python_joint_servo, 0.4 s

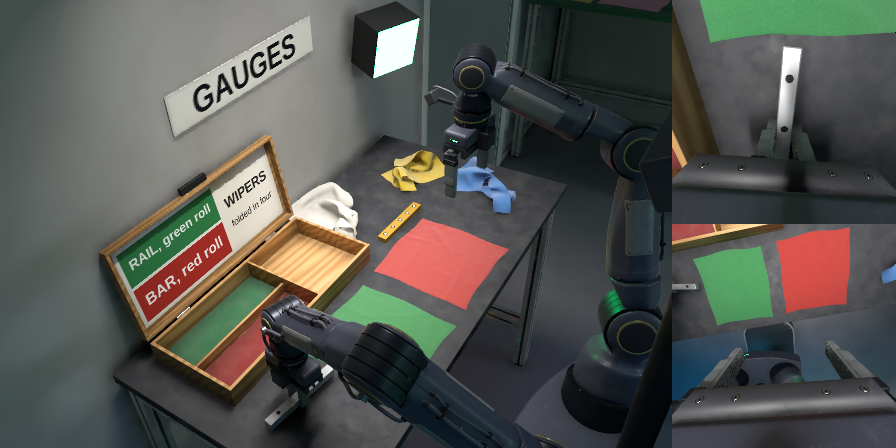R joints -24 17 7 57 -21 115 23, 414 -167 370, 0 0 -100, 0 -100 0, 110. L joints 6 38 9 83 -29 64 -79, 537 244 24, -1 0 -100, -100 7 1, 20. Torso joints 373. Base. Camera -66 760 1068, 53 -59 -62, -78 -63 -7
right.servo_j([-0.412, 0.295, 0.117, 0.992, -0.372, 2.012, 0.393])
right.gripper.move(0.110)
left.servo_j([0.109, 0.658, 0.159, 1.440, -0.505, 1.114, -1.382])
left.gripper.move(0.020)
torso.move(0.373)
base.move(0.000, 0.000, 0.000)

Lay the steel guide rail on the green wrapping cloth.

right.servo_j([-0.411, 0.294, 0.117, 0.993, -0.372, 2.011, 0.393])
left.servo_j([0.043, 0.606, 0.171, 1.468, -0.491, 1.161, -1.309])
left.gripper.move(0.000)
